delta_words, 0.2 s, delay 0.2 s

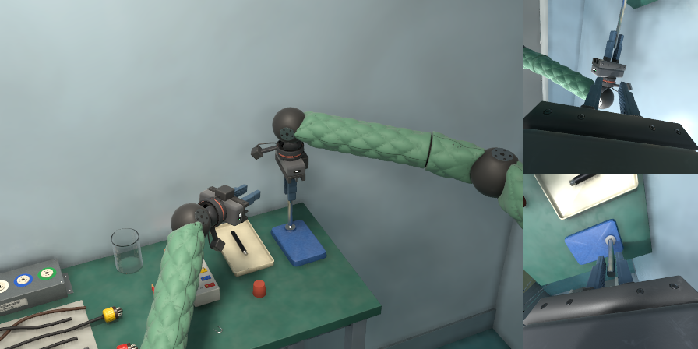R 44 1225 1633, 0 100 1, -28 -1 96, 19. L -57 1121 1499, 60 19 78, -79 0 61, 29. Camera 1364, -1 58 81, 100 2 0

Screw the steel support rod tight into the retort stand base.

R right 0 ccw 50 L right 0
